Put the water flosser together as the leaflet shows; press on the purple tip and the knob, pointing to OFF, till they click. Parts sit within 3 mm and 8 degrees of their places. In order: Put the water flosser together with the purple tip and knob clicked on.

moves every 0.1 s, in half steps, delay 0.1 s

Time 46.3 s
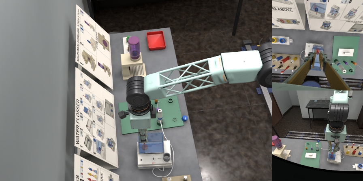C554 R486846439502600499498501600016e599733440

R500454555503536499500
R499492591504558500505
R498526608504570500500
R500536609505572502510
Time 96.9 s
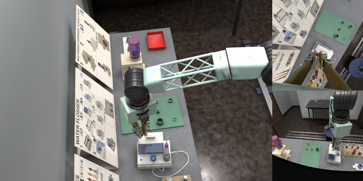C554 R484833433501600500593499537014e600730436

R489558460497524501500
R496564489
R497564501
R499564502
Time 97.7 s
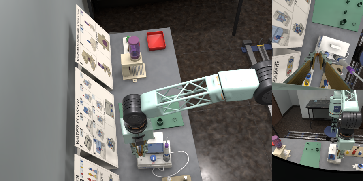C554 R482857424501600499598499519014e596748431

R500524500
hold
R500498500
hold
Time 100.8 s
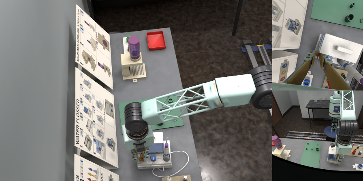C554 R482868423500600499598500519025e595753431

hold
hold
R500480500
R500458500
R500430500
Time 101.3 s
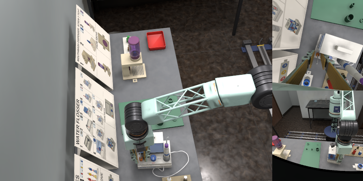C554 R482867423500600499598500519029e595752431

R500418500
R500410500501498498500
R500408500
R501412498501500498500
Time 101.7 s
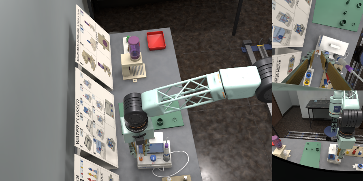C554 R482851424500600499598501519029e597742431

R504410500501500498503
R517406501501500498503
R531404503499500497523
R549412504
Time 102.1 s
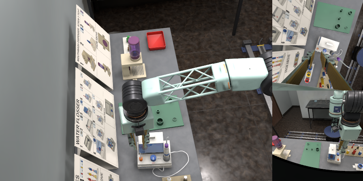C554 R483832424500600500598500520029e600731431

R555426505501500498537
R567438506
R578442506501500498537
R588456508
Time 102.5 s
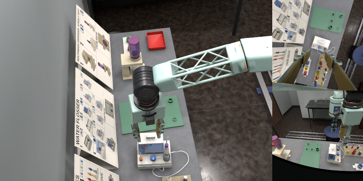C554 R494815424499600500598501520076e610705432

R594472509500500496513
R579496509
R558514506
R531520503
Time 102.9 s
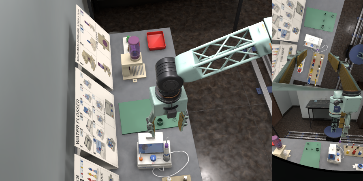C554 R512809426498600500598502520100e623682433

hold
hold
hold
hold
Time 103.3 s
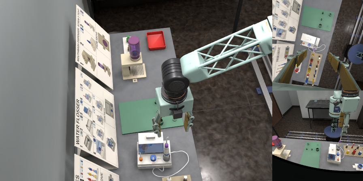C554 R516812427500600500598500520100e625680433

hold
hold
hold
hold
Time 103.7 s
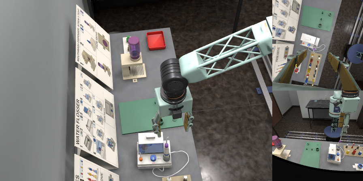C554 R516812427501600500598499520100e624681433

hold
hold
hold
hold
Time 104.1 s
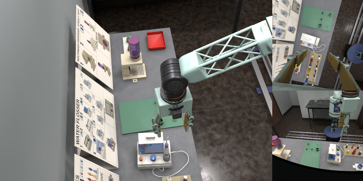C554 R516812427501600500598499520100e624681433

hold
hold
hold
hold
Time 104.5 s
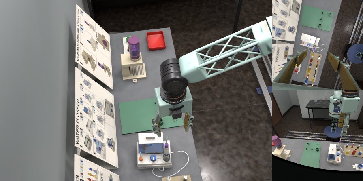C554 R516812427501600500598499520100e624681433

done
